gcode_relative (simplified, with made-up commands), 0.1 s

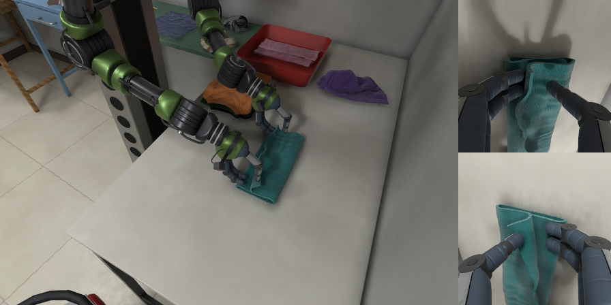R 465 -247 41, 48 -2 -88, -87 -12 -48, 28, tips 0 -23 146, 12 22 146, -12 22 147. L 476 -31 41, 47 -2 -88, 88 -4 48, 29, tips 0 24 145, 12 -22 146, -12 -22 146. Base. Camera 604 -670 659, -28 59 -76, 90 43 0

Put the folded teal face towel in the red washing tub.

T1 G91 G1 X-1.6 Y-0.3 Z0.5 A0.1 B1.0 C0.0 S28.6
T2 G91 G1 X-0.7 Y0.7 Z0.7 A-0.3 B1.4 C0.1 S28.8
